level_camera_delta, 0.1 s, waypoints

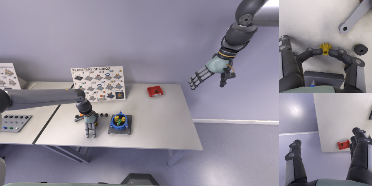R 337 347 385, 0 100 0, -100 0 2, 126, tips 0 -75 145, 23 74 147, 0 74 147, -23 74 147. L -333 733 363, -1 100 -3, -1 3 100, 11, tips 0 16 128, 23 -90 139, 0 -13 129, -23 -90 139. Base. Camera 744, 0 73 68, 100 0 0

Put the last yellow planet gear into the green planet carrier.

R500500500500500500500i500500500m500500500 L499499501500500500489t500494498i500504502m500508497r500504502 B500500501
